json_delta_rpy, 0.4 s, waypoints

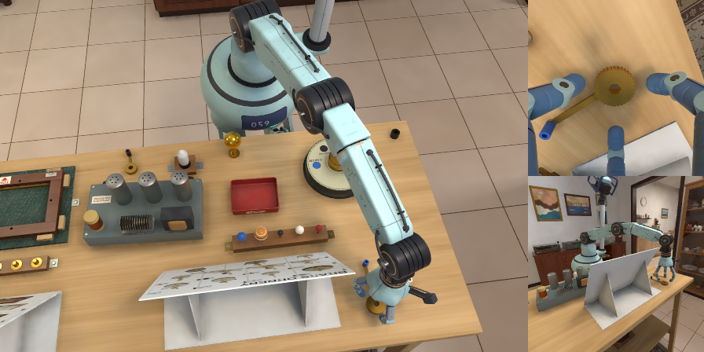R 682 109 45, 5 0 -100, 33 -94 2, 64, tips 0 -40 146, 35 20 146, -35 20 146. Base. Camera 918 -238 1128, -51 14 -85, 26 96 0

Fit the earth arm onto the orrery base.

{"arm": {"position": {"x": 0.3, "y": 1.0, "z": -25.8}, "grip": 0.34, "thumb": {"thumb_x": 0.0, "thumb_y": 8.8, "thumb_z": -1.2}, "index": {"index_x": -9.2, "index_y": -4.9, "index_z": -1.1}, "middle": {"middle_x": 9.1, "middle_y": -5.3, "middle_z": -1.1}}}
